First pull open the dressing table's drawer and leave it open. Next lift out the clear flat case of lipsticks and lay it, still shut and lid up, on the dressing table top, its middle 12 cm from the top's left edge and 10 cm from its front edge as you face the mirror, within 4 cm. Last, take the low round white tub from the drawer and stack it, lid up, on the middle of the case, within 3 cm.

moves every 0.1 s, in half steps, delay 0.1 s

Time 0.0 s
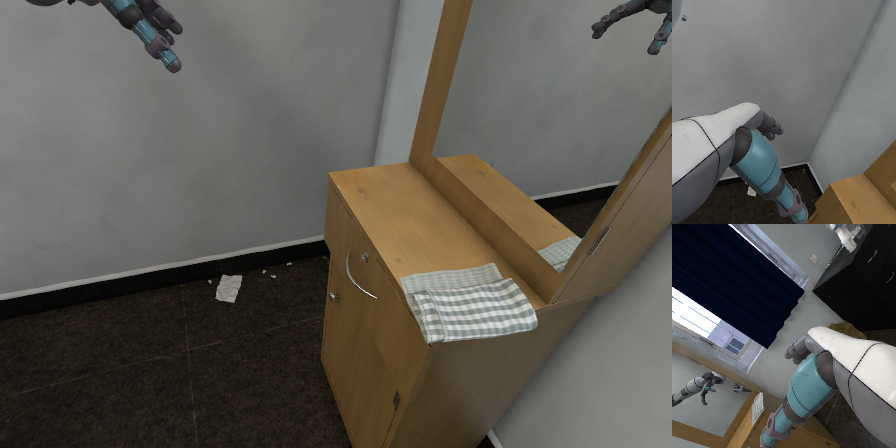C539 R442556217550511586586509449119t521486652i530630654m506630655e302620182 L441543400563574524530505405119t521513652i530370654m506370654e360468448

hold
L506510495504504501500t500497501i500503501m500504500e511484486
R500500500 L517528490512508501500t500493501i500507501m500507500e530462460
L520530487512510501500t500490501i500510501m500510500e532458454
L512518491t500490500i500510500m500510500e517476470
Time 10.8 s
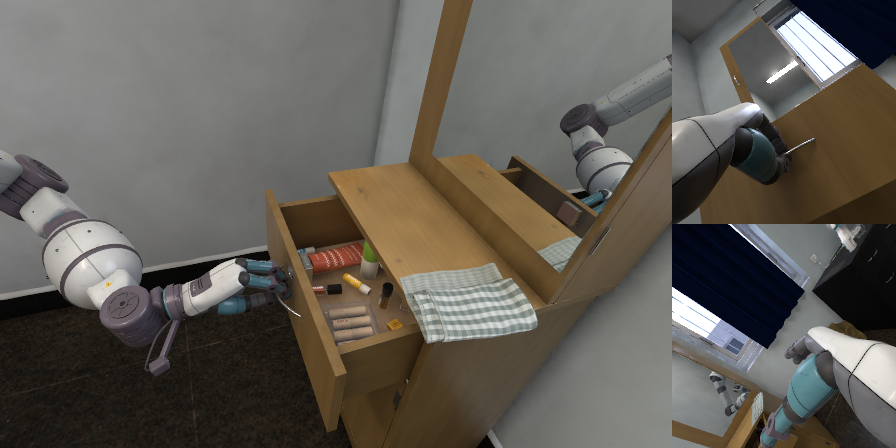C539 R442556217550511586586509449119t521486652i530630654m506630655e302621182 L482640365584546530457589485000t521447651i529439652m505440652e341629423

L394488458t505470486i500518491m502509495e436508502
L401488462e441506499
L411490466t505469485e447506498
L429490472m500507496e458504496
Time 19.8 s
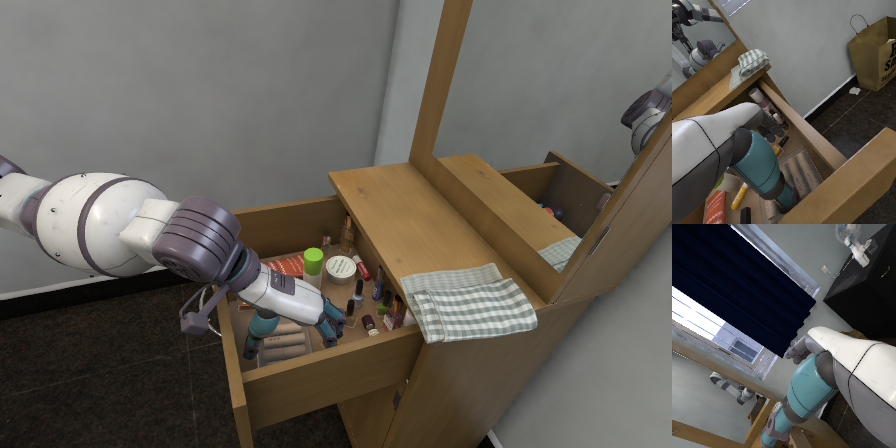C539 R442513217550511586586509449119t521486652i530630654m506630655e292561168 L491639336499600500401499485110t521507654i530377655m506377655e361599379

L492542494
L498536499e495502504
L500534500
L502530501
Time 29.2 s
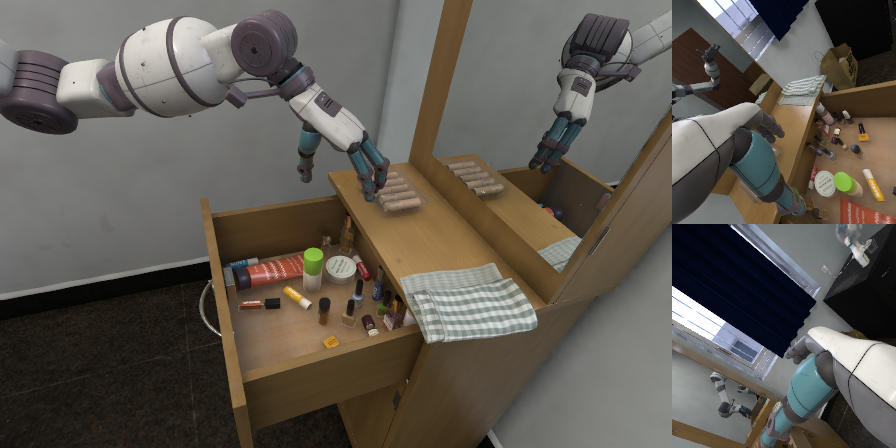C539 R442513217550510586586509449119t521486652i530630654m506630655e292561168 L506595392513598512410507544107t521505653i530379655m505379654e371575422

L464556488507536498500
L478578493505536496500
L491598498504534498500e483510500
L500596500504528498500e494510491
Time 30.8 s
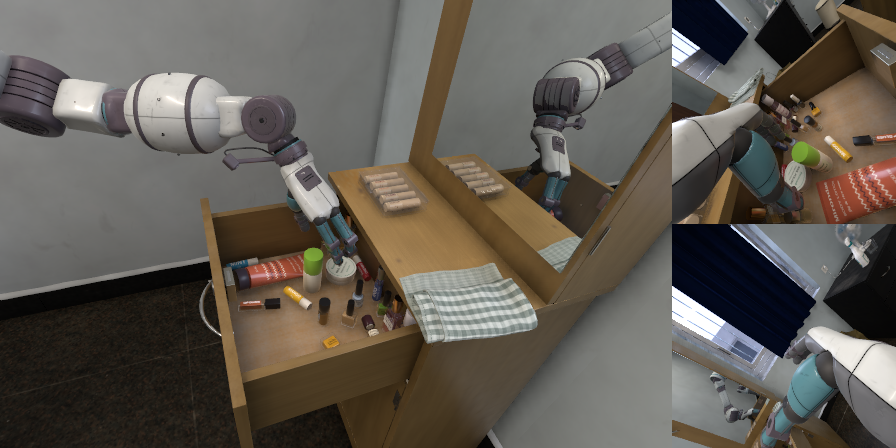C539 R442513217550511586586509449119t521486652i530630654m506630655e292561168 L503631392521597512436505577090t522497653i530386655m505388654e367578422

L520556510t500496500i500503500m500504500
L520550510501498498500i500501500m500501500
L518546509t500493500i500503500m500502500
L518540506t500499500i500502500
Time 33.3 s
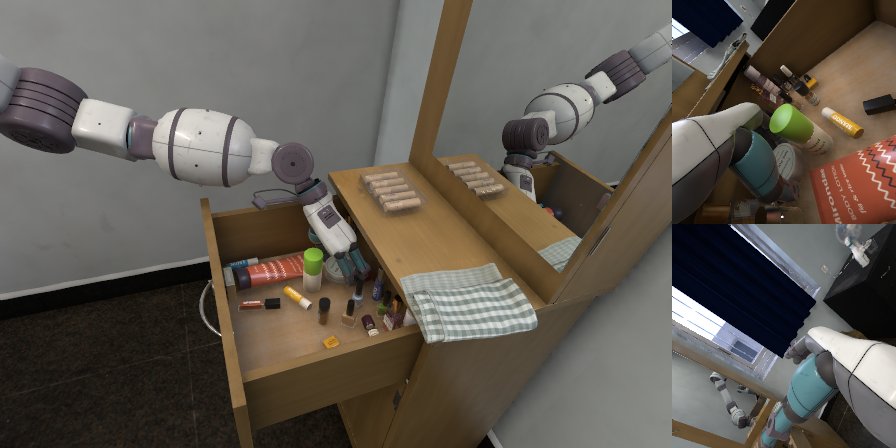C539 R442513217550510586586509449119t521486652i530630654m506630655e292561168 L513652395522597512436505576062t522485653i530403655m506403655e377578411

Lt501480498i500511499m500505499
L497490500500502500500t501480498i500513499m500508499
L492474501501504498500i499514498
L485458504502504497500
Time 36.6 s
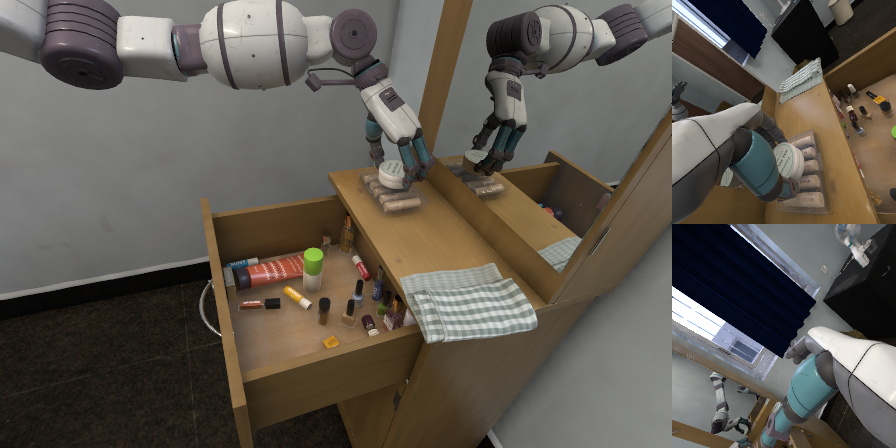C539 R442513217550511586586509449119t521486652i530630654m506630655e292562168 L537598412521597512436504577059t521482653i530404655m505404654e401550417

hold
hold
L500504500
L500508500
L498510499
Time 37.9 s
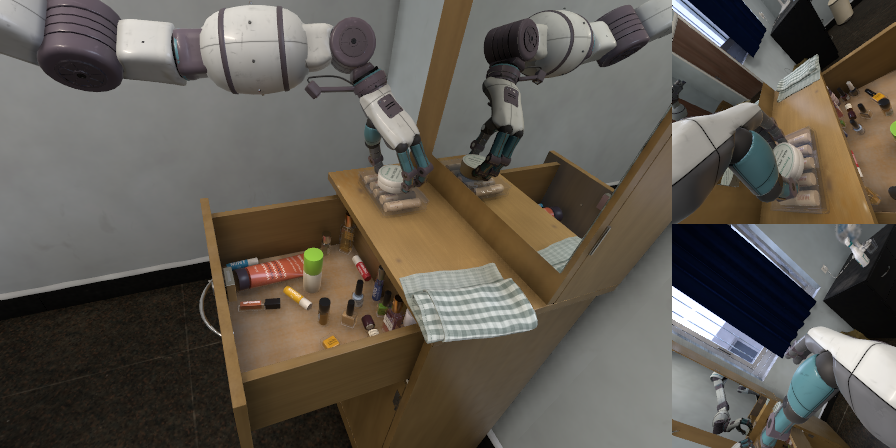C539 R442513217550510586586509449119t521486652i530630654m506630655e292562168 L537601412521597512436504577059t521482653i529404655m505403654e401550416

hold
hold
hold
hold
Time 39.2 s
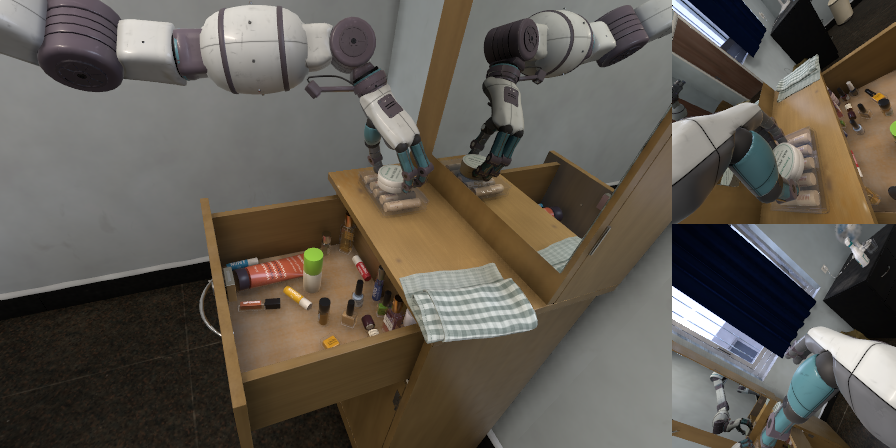C539 R442513217550511586586509449119t521486652i530630654m506630655e292562168 L537601412521597512436504577064t521485653i530401655m505401655e401550417

hold
Lt501502500m501496500
Li500499500
hold
L498492499
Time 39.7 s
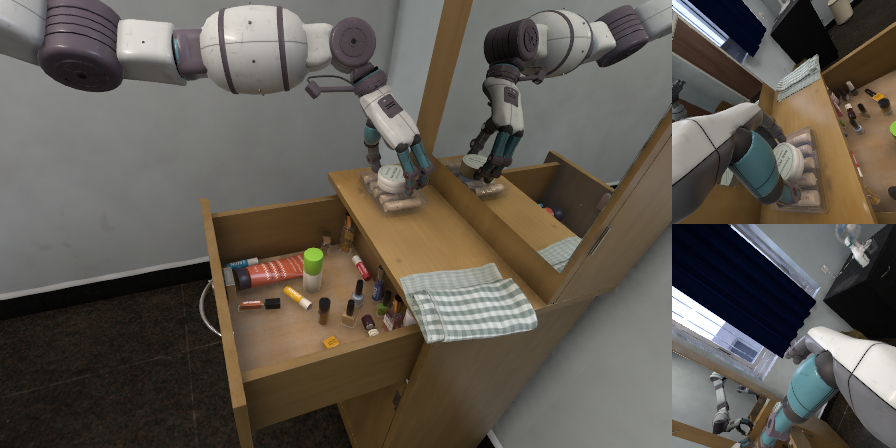C539 R442513217550510586586509449119t521486652i530630654m506630655e292562168 L537601412521597512436504577076t521491653i530394655m506394655e401550417

L494468498500498500500
L484448495497494498500
L468436489495486494500
L452444481490480490500
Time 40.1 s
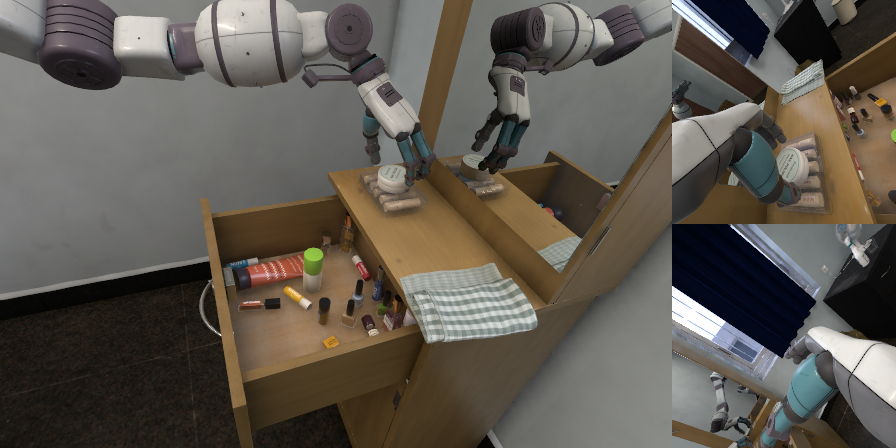C539 R442513217550510586586509449119t521486652i530630654m506630655e293562168 L535595411522597512434506575076t522490653i530394655m506394655e399550419

L444456475486472485500
L439472475485468484500
L438478473485468484500
L440478473485468484500
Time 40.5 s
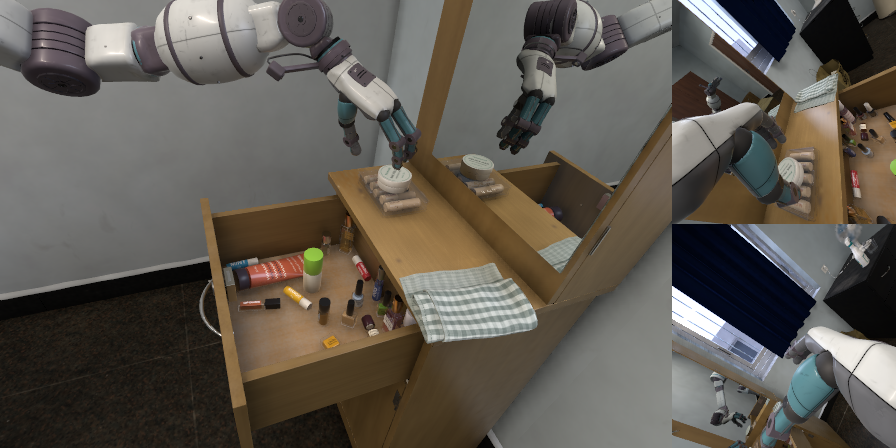C539 R442513217550510586586509449119t521486652i530630654m506630655e292562168 L524586407529595509422518559076t522490653i530394655m506394655e382559430

L440478473483466482500e419570492
L439476475483466482500e422578474
L438478473485466484500
L439480475486466485500
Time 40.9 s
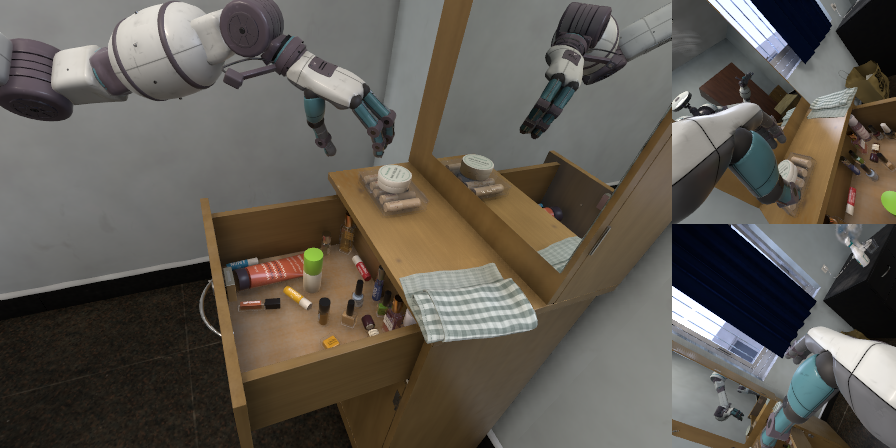C539 R442513217550510586586509449119t521486652i530630654m506630655e292562168 L510580401540592506413535535076t522490653i530394655m506394655e362576428

L442480474486466485500
L447480478486470485500
L457484481490476487500
L471490488496484492500
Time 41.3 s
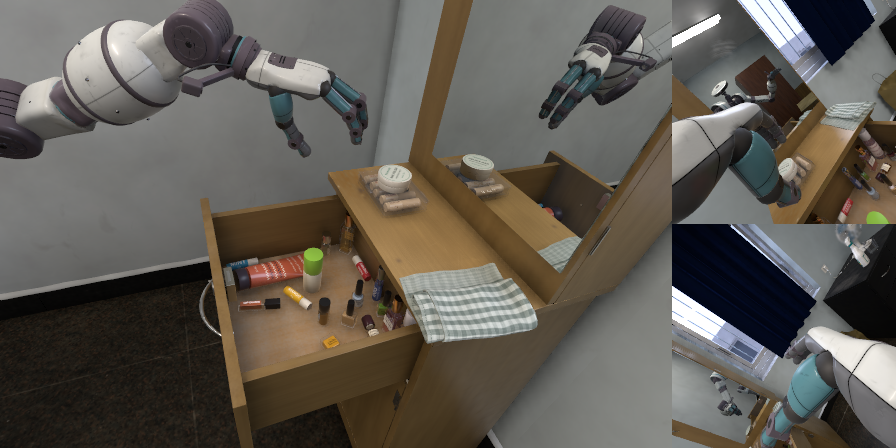C539 R442513217550510586586509449119t521486652i530630654m506630655e293562168 L501576397547588506412546515076t522490653i530394655m506394655e353587418

L486498495498490496500
L497500500500496500500
hold
hold
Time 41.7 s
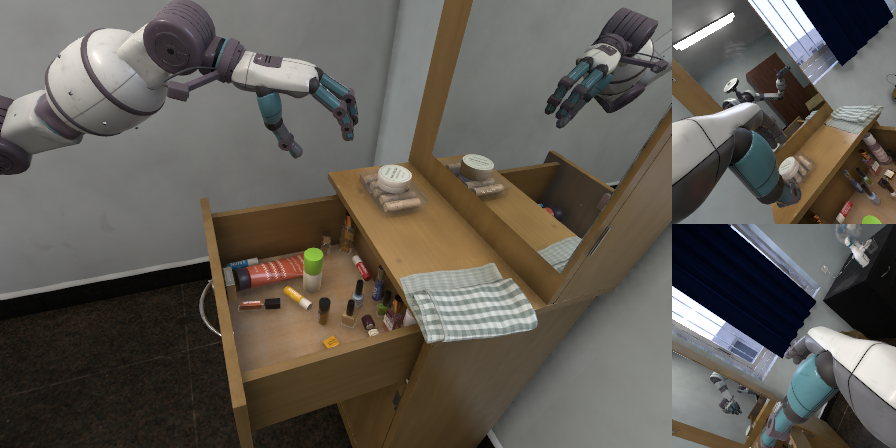C539 R442513217550510586586509449119t521486652i530630654m506630655e292562168 L498575396549587508413548509076t522490653i530394655m506394655e350592412

hold
hold
L501500498
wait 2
L498500499
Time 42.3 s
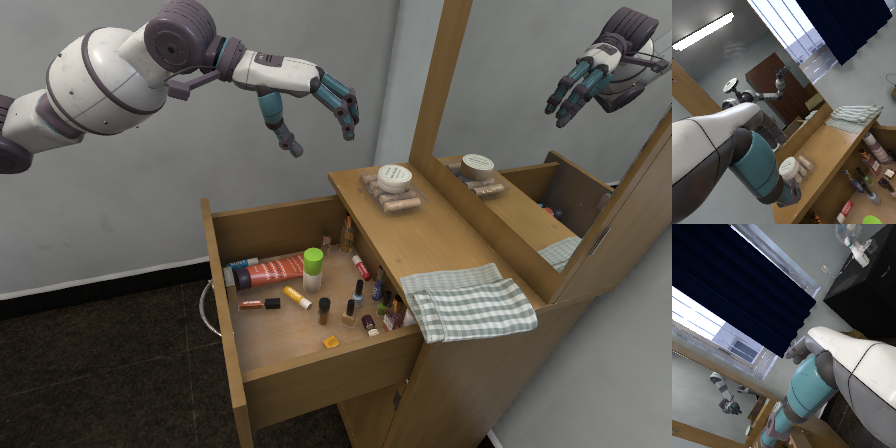C539 R442513217550511586586509449119t521486652i530630654m506630655e292562168 L499575396548587508413548509076t522490653i530394655m506394655e350592412

hold
hold
hold
hold
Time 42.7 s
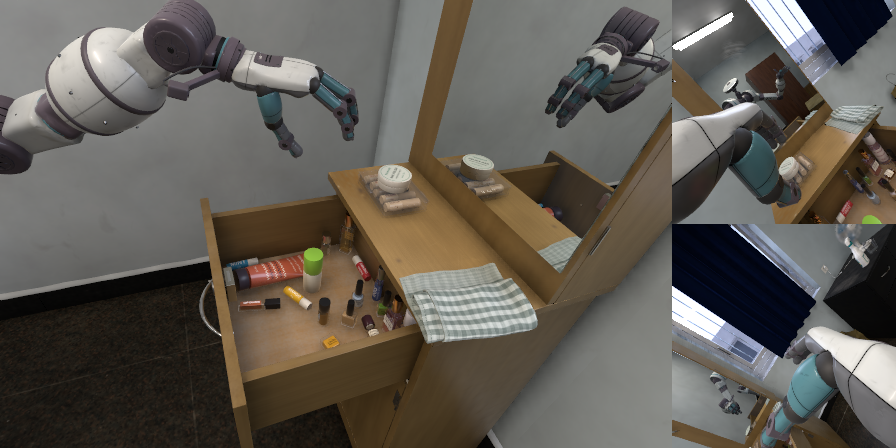C539 R442513217550510586586509449119t521486652i530630654m506630655e292562168 L498575395548587508413548509076t522490653i530394655m506394655e350592412

hold
hold
hold
hold
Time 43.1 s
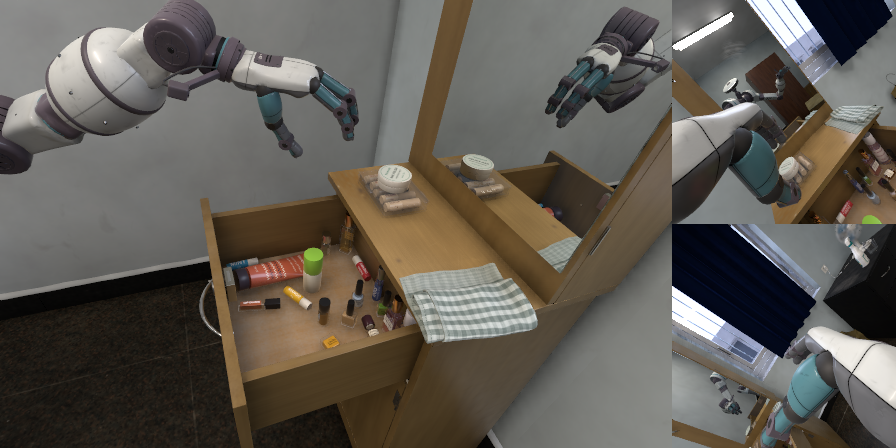C539 R442513217550510586586509449119t521486652i530630654m506630655e292562168 L498575395548587508413548509076t522490653i530394655m506394655e350592412

hold
hold
hold
hold
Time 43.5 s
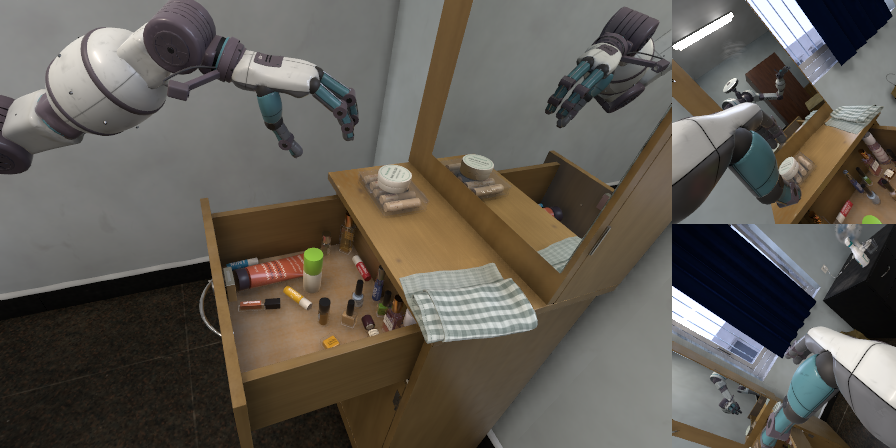C539 R442513217550511586586509449119t521486652i530630654m506630655e292562168 L498575395548587508413548509076t522490653i530394655m506394655e350592412

done
